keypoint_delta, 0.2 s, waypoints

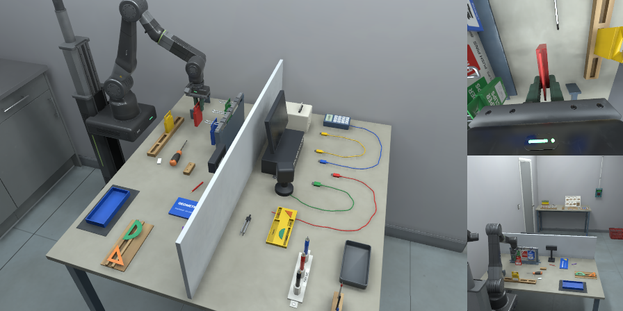R -209 1009 1590, -1 100 1, -94 -1 34, 15. Base. Camera 1162, -3 64 77, 100 4 0

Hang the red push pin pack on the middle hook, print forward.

R539499472496499500504500497 B500500500
